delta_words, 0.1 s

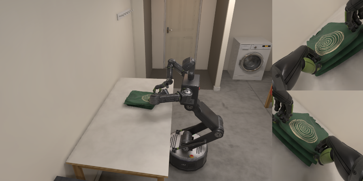R 177 1135 1920, -25 97 4, -96 -26 11, 12, tips 16 35 123, 21 62 125, 4 63 125, -13 62 122, -28 64 109. L 117 1138 1739, -23 97 11, 87 25 -42, 9, tips 16 -37 123, 21 -61 125, 4 -61 125, -13 -60 122, -27 -62 110. Base. Camera 1201, -3 49 87, 100 6 0

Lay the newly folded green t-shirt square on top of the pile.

R right 3 up 2 tipright 2 open 16t499489501i500507500m500506500r500507500l500507500 L right 2 up 1 near 1 tipnear 1 tipright 1 open 17t499512501i500492500m500494500r500492500l500492500 B500500500
